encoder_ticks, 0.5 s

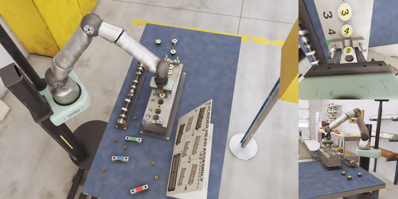R joints 15 38 -34 97 25 53 81, 463 -340 124, 0 -1 -100, 65 -76 0, 43. Torso joints 575. Base. Camera 64 -971 1347, 23 46 -86, 83 -55 -7
2214,2486,1666,3147,2334,2647,2974,43,575,0,0,2048

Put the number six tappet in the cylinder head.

2156,2418,1630,3079,2283,2771,3051,43,575,0,0,2048
